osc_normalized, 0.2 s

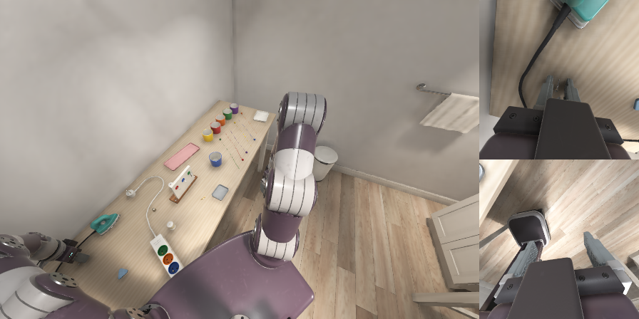R 268 -394 938, 0 0 -100, 0 -100 0, 94. L 479 459 816, 0 0 -100, -66 -75 0, 26. Base. Camera 8 -42 1608, 55 -35 -76, -54 -84 0

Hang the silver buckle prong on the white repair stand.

[0.000, 0.000, 0.000, 0.000, 0.000, 0.000, -1.00, -0.005, -0.003, -0.013, 0.000, 0.000, 0.000, 0.46, 0.000, 0.000, 0.000]
